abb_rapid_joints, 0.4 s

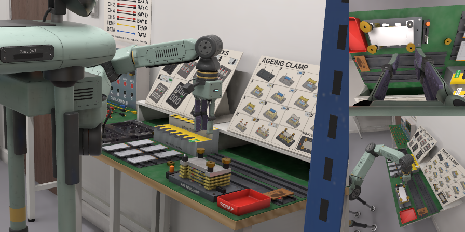R joints -54 109 68 111 64 102 122, 637 -41 979, 1 0 -100, 9 100 0, 33. Torso joints 584. Base. Camera -547 -1298 1424, 63 74 -23, 77 -64 4
MoveAbsJ [-54.5,109.0,68.1,110.6,64.2,102.1,122.4], vmax, fine, tool0;
g_MoveTo 33.1;
Set_torso [583.9];
Set_base [0.0,0.0,0.0];

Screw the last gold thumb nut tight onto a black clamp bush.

MoveAbsJ [-68.5,111.6,75.4,112.7,64.7,94.0,81.7], vmax, fine, tool0;
Set_base [-0.2,0.2,0.0];
